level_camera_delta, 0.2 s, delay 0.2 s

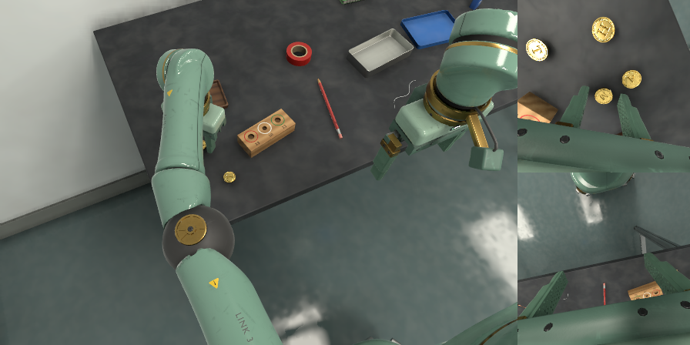R 241 503 300, 0 100 0, -91 0 -43, 110. L -105 713 452, 1 100 0, -91 1 42, 42. Camera 737, 2 88 47, 100 -3 0

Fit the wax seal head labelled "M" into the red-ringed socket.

R500500500 L500505501500500500500
